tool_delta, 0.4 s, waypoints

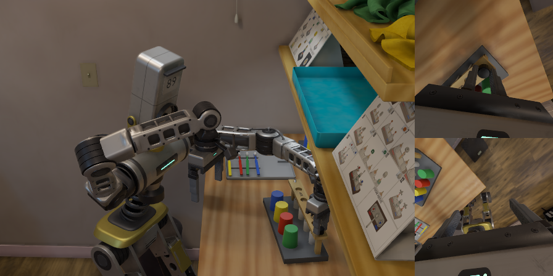R -5 701 1086, 0 100 0, -52 0 -85, 110. L 359 968 1246, 1 100 0, -78 0 -63, 27. Base. Camera 1932, 0 46 89, 100 1 0

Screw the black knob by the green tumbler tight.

R500500500 L500500500500500440510 B500500500
